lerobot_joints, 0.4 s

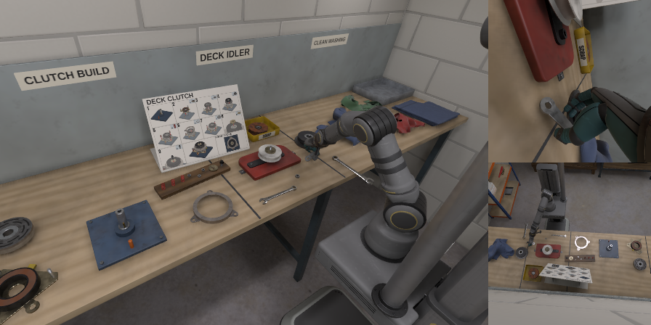R joints -28 32 -44 113 20 0 -36, 537 -150 32, 2 -52 -85, 100 3 0, 31, tips 13 18 104, 19 62 105, 5 62 105. Torso joints 518. Base. Camera -122 710 735, 65 -46 -61, -55 -83 5
{"j1.pos": -27.5, "j2.pos": 31.6, "j3.pos": -43.6, "j4.pos": 112.9, "j5.pos": 20.0, "j6.pos": 0.2, "j7.pos": -35.7, "grip.pos": 39, "thumb_x.pos": 12.9, "thumb_y.pos": 17.8, "thumb_z.pos": 104.3, "index_x.pos": 19.4, "index_y.pos": 61.9, "index_z.pos": 104.9, "middle_x.pos": 4.8, "middle_y.pos": 61.9, "middle_z.pos": 105.1, "t1.pos": 518.4, "forward.pos": 0.0, "left.pos": 0.0, "turn_left.pos": 0.0}

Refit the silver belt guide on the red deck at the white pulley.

{"j1.pos": -27.5, "j2.pos": 31.5, "j3.pos": -43.6, "j4.pos": 113.0, "j5.pos": 20.0, "j6.pos": 0.2, "j7.pos": -35.7, "grip.pos": 30, "thumb_x.pos": 12.9, "thumb_y.pos": 21.6, "thumb_z.pos": 104.3, "index_x.pos": 19.6, "index_y.pos": 58.7, "index_z.pos": 104.8, "middle_x.pos": 5.0, "middle_y.pos": 56.7, "middle_z.pos": 104.6, "t1.pos": 518.4, "forward.pos": 0.1, "left.pos": 0.0, "turn_left.pos": 0.0}
